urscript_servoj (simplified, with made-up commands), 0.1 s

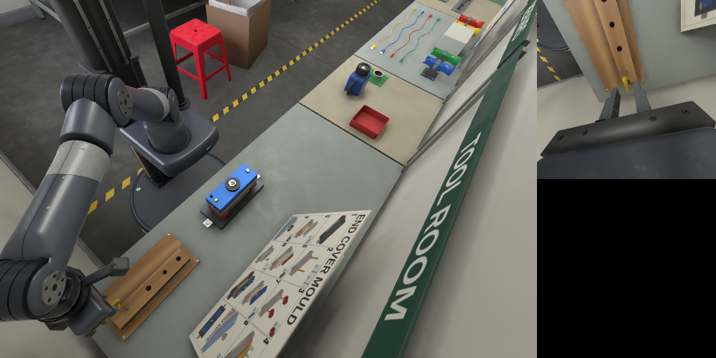R joints 48 52 33 0 95 -137, 466 -450 135, 0 0 -100, 100 -1 0, 26. Torso joints 356. Base. Camera 711 -314 721, -26 46 -85, 78 62 9
servoj([0.8358, 0.9052, 0.5771, -0.0008, 1.6596, -2.3992])
rq_move(195)
set_torso([0.356])
set_base([0.000, 0.000, 0.0000])

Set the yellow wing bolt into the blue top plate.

servoj([0.8347, 0.9072, 0.6263, -0.0008, 1.6081, -2.3981])
set_base([0.000, 0.000, 0.0003])
